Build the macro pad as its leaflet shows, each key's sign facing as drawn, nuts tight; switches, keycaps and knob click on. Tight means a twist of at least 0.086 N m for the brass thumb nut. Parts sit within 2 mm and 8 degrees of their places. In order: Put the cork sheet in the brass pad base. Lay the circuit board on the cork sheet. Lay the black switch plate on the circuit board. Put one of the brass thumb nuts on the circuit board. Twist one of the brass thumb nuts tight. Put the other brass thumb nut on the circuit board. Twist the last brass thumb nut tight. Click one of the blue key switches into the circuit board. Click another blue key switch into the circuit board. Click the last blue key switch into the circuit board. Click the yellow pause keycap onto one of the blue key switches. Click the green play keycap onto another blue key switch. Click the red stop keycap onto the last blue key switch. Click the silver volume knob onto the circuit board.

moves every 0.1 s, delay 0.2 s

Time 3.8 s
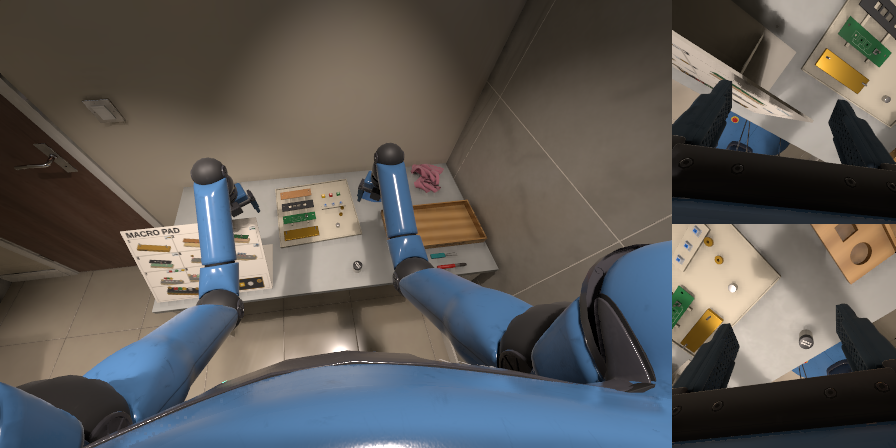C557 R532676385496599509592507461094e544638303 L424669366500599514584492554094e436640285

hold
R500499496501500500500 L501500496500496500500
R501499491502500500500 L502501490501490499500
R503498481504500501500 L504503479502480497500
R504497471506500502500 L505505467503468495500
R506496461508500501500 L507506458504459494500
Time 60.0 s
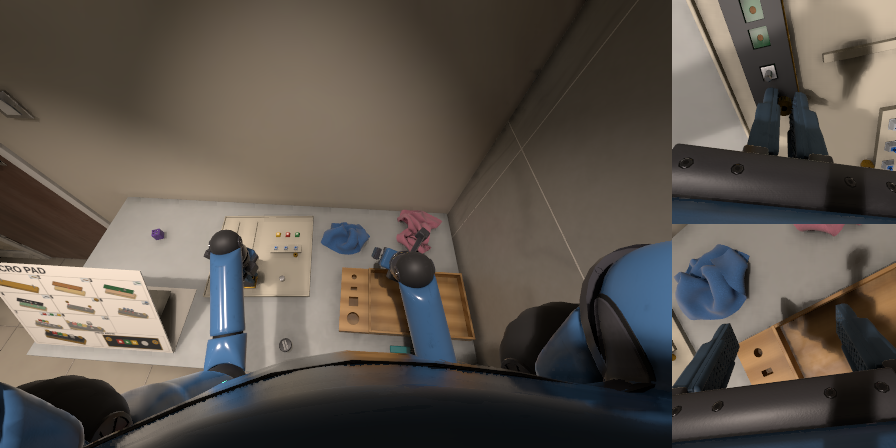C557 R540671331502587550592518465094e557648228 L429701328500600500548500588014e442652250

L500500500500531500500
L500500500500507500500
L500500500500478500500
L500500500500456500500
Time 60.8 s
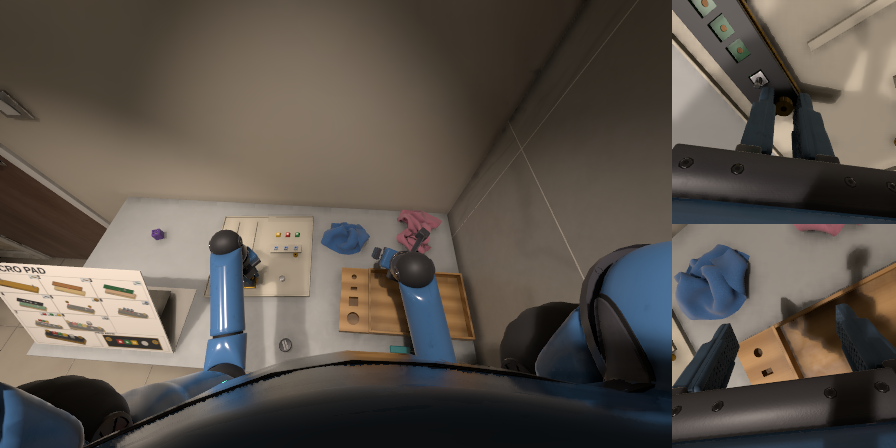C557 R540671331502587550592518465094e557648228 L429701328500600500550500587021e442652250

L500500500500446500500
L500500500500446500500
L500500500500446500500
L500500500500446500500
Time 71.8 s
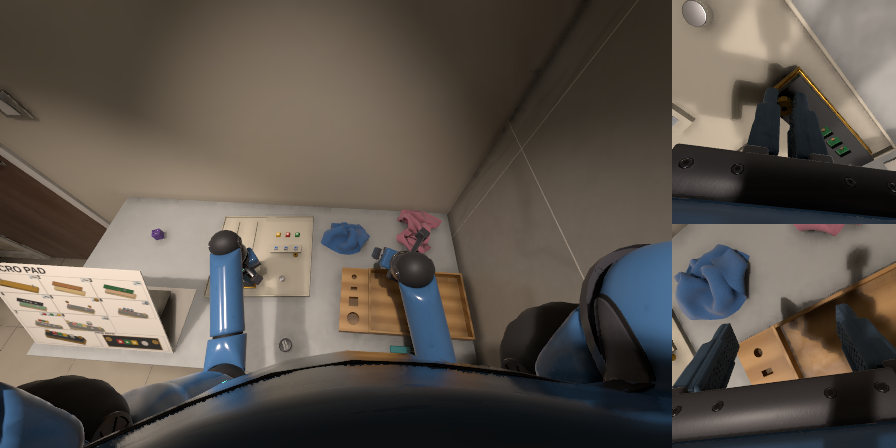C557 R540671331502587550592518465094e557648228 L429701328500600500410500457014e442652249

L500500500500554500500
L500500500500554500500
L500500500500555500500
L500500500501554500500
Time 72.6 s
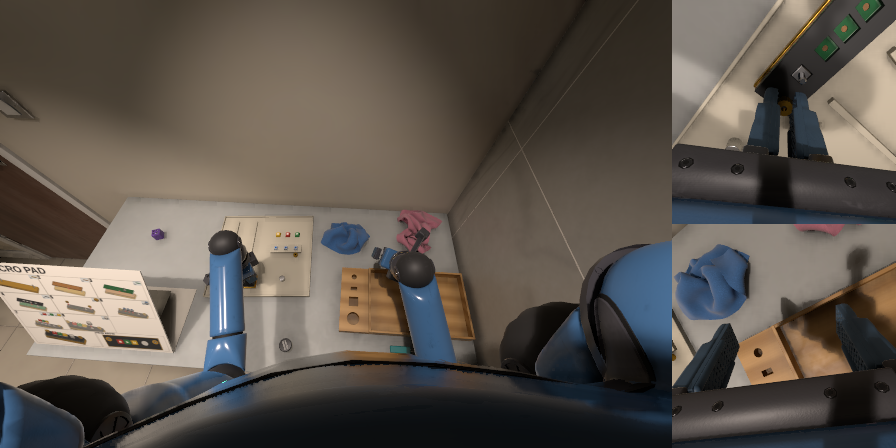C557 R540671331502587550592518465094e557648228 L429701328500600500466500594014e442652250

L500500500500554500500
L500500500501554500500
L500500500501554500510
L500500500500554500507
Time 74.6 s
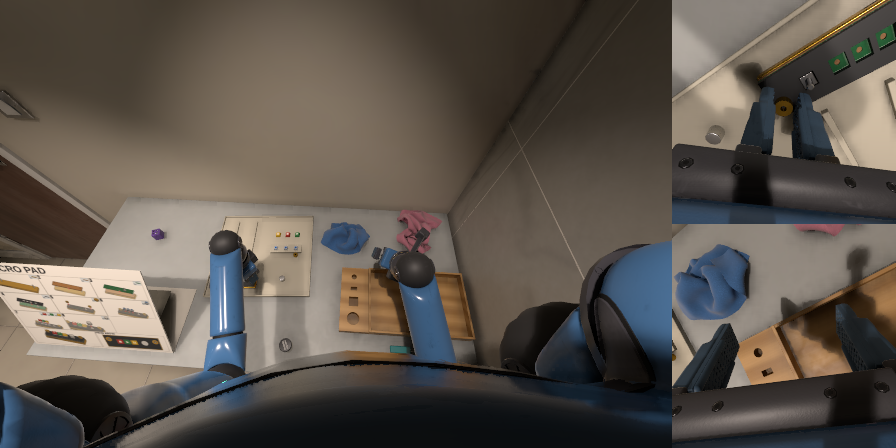C557 R540671331502587550592518465094e557648228 L429702328500600500419500559021e442652250

L500500499500446500500
L500500500500446500500
L500500500500446500500
L500500500500446500500
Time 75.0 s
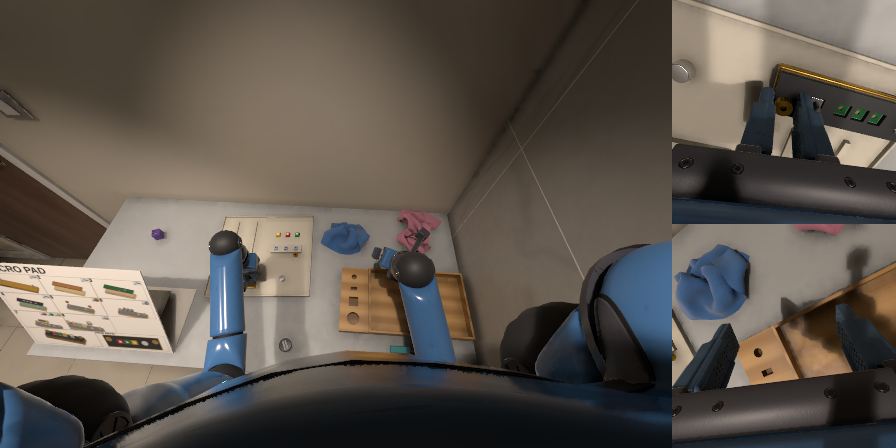C557 R540671331502587550592518465094e557648228 L429702328500600500402500480021e442652249

L500500500500446500500
L500500500500446499500
L500499500500446499500
L500499500500446500500
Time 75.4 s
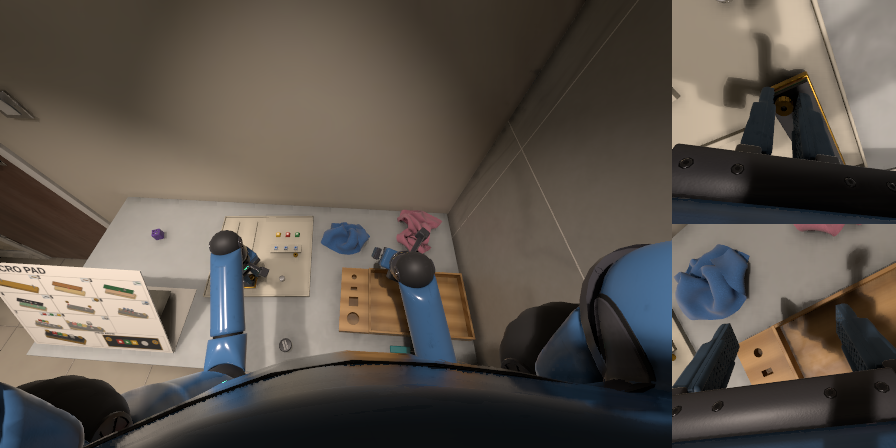C557 R540671331502587550592518465094e557648228 L429702328500600500459500409021e442652249

L500500500500446500500
L501500500500446500500
L500500500500446500500
L500500500500446500500
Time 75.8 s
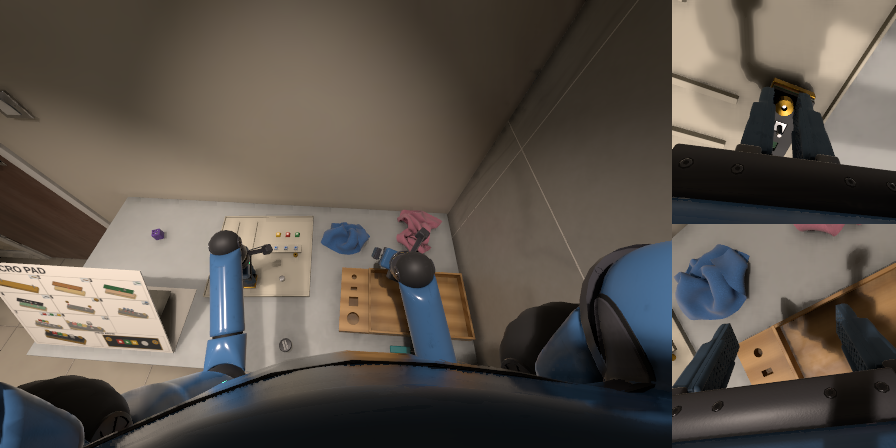C557 R540671331502587550592518465094e557648228 L429702328500600500540500408021e442652249

L500500500500446500488
L500500500500446500500
L500500500500450500500
L500499500500469500500
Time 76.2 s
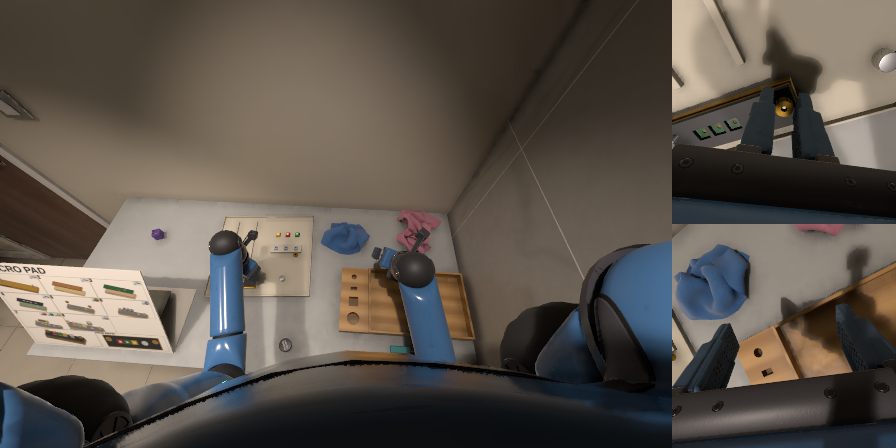C557 R540671331502587550592518465094e557648228 L429702328500600500591500459021e442652249

L500499500500490500500
hold
L500499500500500500500
hold
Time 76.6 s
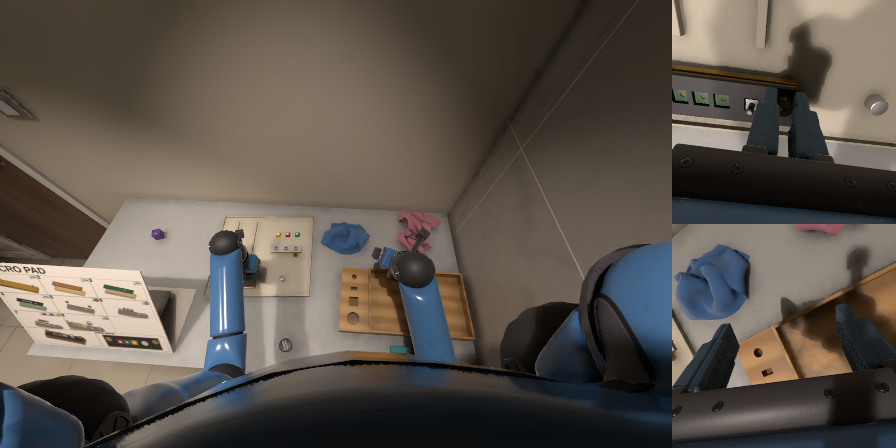C557 R540671331502587550592518465094e557648228 L429702328500600500600500496015e442652249

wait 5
L500499500500523500500
L500499500500547500500
L500499500500554500500
L500499500500554500500
L500499500500554500500
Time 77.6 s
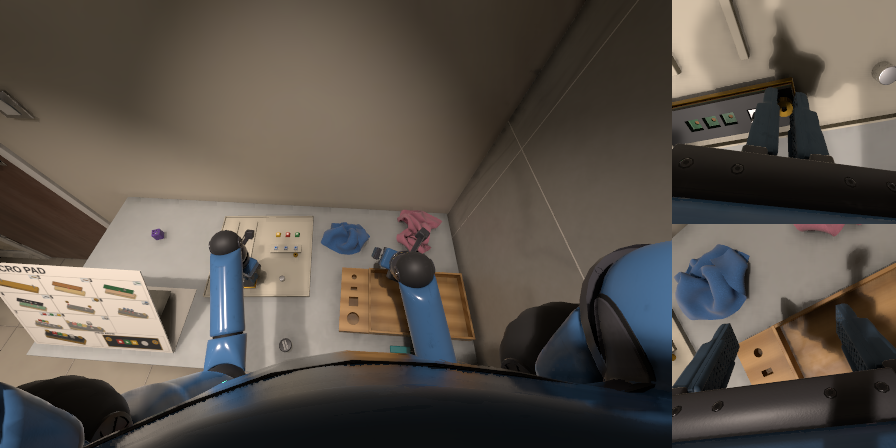C557 R540671331502587550592518465094e557648228 L429702328500600500588500452015e442652249

L500499500500554500500
L500499500500554500500
L500499500501554500500
L500499500501554500500
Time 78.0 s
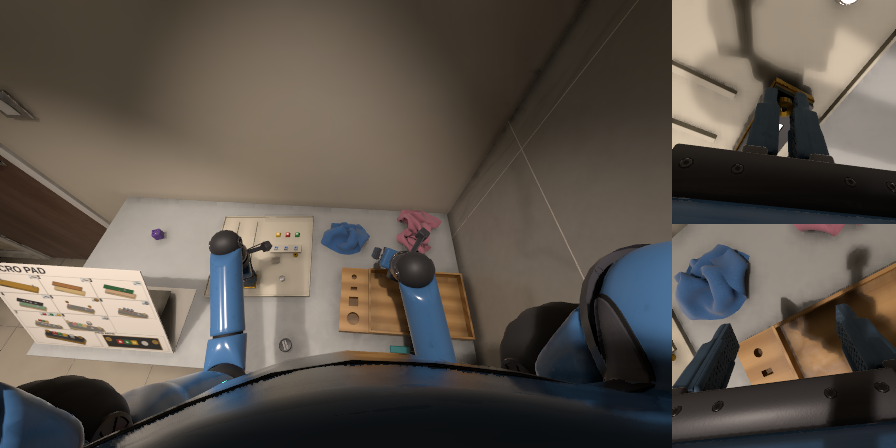C557 R540671331502587550592518465094e557648228 L429702328500600500523500403015e442652250

L500499500500554500500
L500499500500554500500
L500499500500554500500
L500499500500554500500
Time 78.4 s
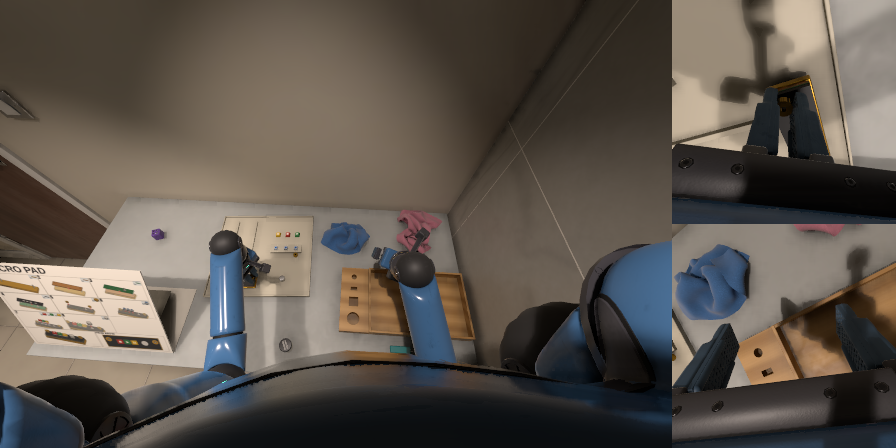C557 R540671331502587550592518465094e557648228 L429702328500600500443500418015e442652249

L500499500500554500500
L500499500500554500500
L500499500500554500500
L500499500501554500500
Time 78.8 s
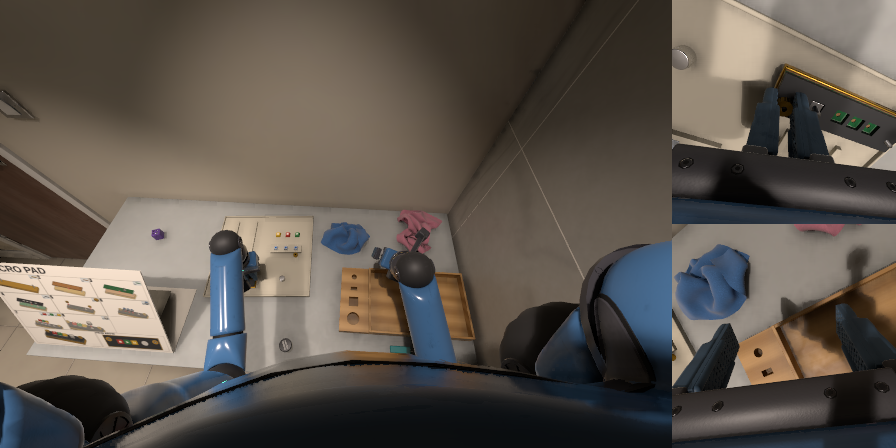C557 R540671331502587550592518465094e557648228 L429702328500600500401500487015e442652250

L500499500501553500500
L500499500500547500500
L500499500500541500500
L500499500500539500500
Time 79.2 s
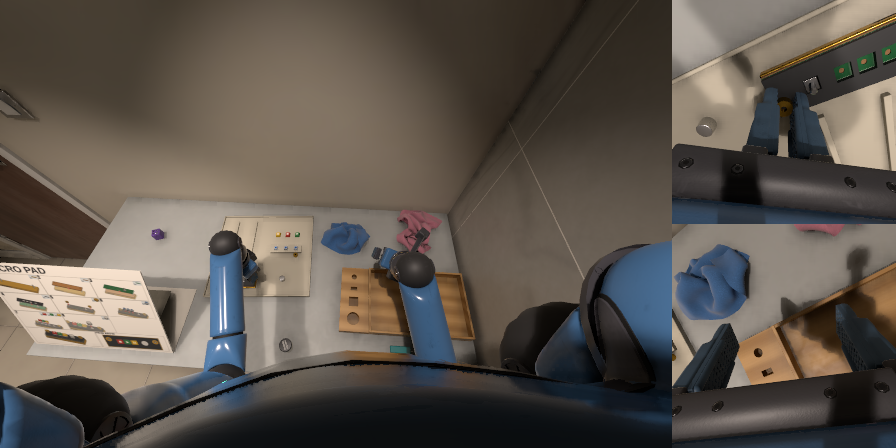C557 R540671331502587550592518465094e557648228 L429702328500600500428500569015e442652250

L500499500500539500504
L500499500500538500500
L500499500500537500500
L500499500501538500500
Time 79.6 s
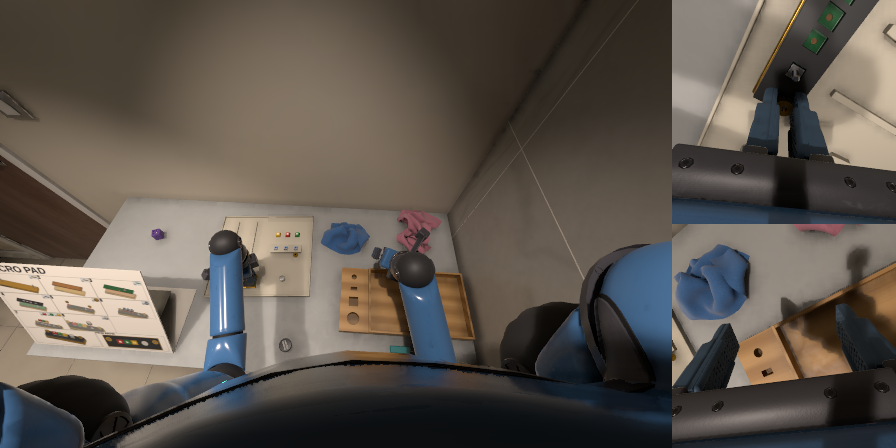C557 R540671331502587550592518465094e557648228 L429702328500600500472500596014e442652250

L500499500501539500500
L500499500500538500500
L501499499500535500500
L501499499500522500500
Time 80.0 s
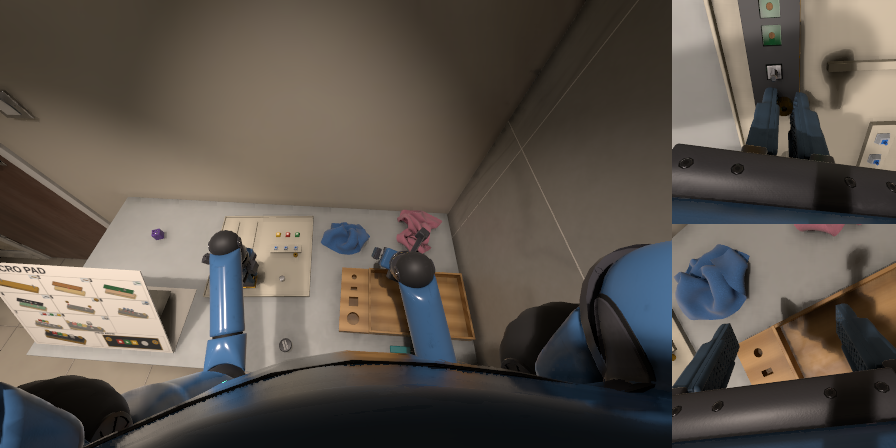C557 R540671331502587550592518465094e557648228 L429702328501600500536500593015e442652250

hold
L500499500500501500500
hold
L500499500500502500500
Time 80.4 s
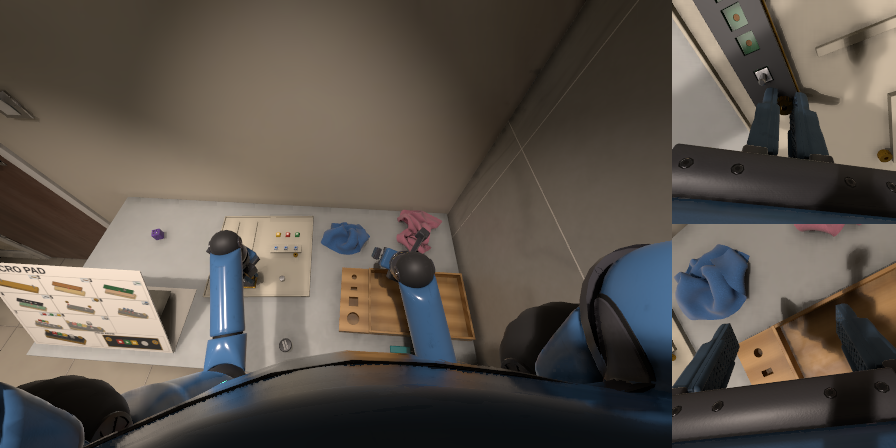C557 R540671331502587550592518465094e557648228 L429702328500600500554500584015e442652249

L500499500500516500500
L500499500500531500500
L500500500501537500500
L500500500501536500500
